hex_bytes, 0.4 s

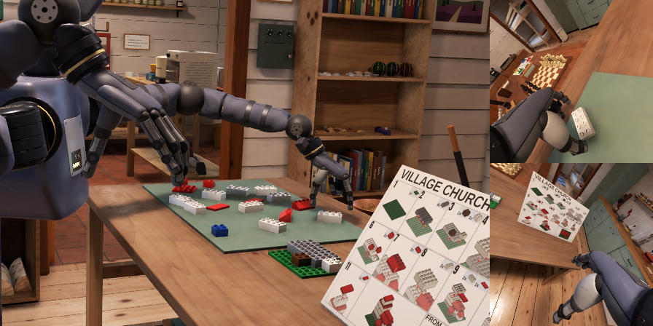R -134 187 851, 0 100 0, 100 0 -2, 96, tips 15 -12 123, 21 106 124, 4 106 125, -13 107 122, -28 104 102. L 256 440 1741, 0 100 0, -99 0 16, 57, tips 15 2 124, 15 -96 126, 7 -44 74, -10 -40 66, -21 -39 60. Base. Camera 1295, 1 19 98, 100 -5 0

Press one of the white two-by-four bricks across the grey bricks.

80080080080080080000080080080080080080080080080080080080080080080081E81C92C8008017E48D28027AD80180185E804800800800800800800800800800800800800
